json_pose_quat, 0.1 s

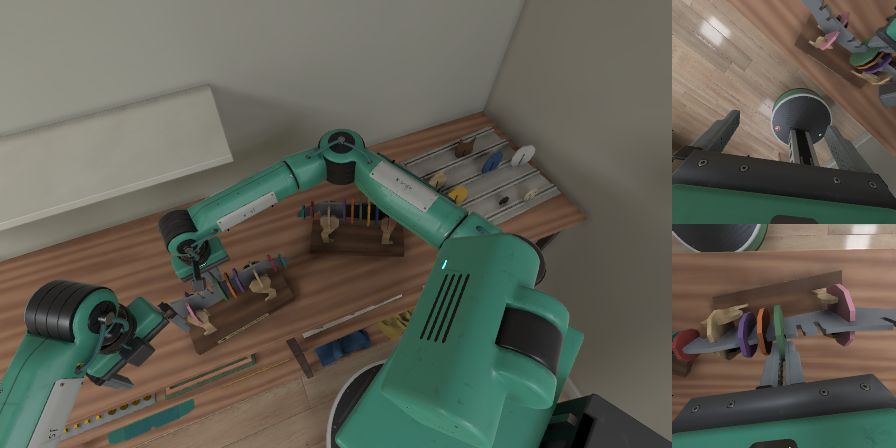R 611 78 209, 0 1 -100, 35 94 1, 5. L 477 254 380, -1 0 -100, 0 -100 0, 110. Base. Camera 122 159 994, 37 -41 -83, -78 -62 -4
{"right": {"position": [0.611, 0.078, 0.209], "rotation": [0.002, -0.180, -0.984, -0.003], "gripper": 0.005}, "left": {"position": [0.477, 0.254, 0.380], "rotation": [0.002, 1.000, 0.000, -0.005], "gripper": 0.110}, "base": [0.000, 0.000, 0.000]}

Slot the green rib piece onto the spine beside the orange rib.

{"right": {"position": [0.611, 0.078, 0.187], "rotation": [0.002, -0.179, -0.984, -0.002], "gripper": 0.000}}
